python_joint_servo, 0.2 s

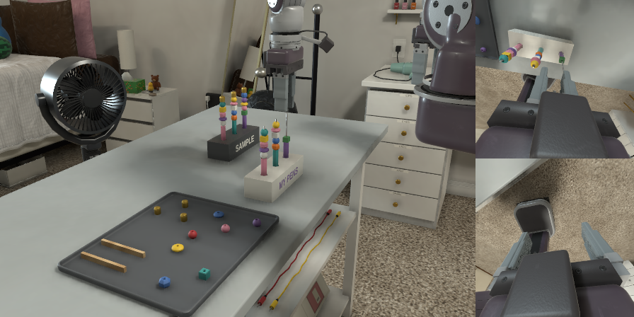R joints 18 -2 36 119 0 27 -18, 313 -271 997, 0 0 -100, 0 -100 0, 94. L joints -16 35 17 89 0 39 34, 480 68 963, 0 0 -100, 31 -95 0, 27. Torso joints 754. Base. Camera -163 826 1206, 68 -65 -35, -69 -72 -1
right.servo_j([0.313, -0.033, 0.630, 2.080, 0.002, 0.466, -0.315])
right.gripper.move(0.094)
left.servo_j([-0.276, 0.617, 0.293, 1.555, 0.003, 0.674, 0.587])
left.gripper.move(0.027)
torso.move(0.754)
base.move(0.000, 0.000, 0.000)

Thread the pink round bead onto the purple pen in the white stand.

right.servo_j([0.312, -0.033, 0.630, 2.080, 0.001, 0.466, -0.313])
left.servo_j([-0.186, 0.529, 0.323, 1.653, 0.001, 0.641, 0.498])
